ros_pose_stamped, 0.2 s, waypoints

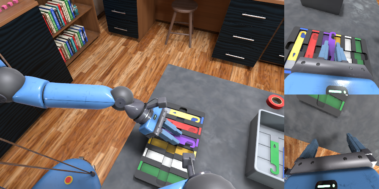R 468 -316 124, 0 0 -100, 96 -28 0, 94. L 585 -115 54, 55 -61 -57, -75 -66 0, 23. Camera 381 -310 616, 26 57 -78, 89 -45 -3
right_pose: {position: {x: 0.4677, y: -0.3155, z: 0.1245}, orientation: {x: 0.801, y: 0.598, z: 0.002, w: 0.000}}
right_gripper: {position: 0.0940}
left_pose: {position: {x: 0.5847, y: -0.1145, z: 0.0540}, orientation: {x: 0.808, y: -0.362, z: 0.423, w: 0.191}}
left_gripper: {position: 0.0233}

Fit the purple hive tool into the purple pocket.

right_pose: {position: {x: 0.4680, y: -0.3154, z: 0.1243}, orientation: {x: 0.801, y: 0.598, z: 0.002, w: 0.000}}
left_pose: {position: {x: 0.5988, y: -0.1017, z: 0.0487}, orientation: {x: 0.808, y: -0.362, z: 0.423, w: 0.190}}
left_gripper: {position: 0.0143}
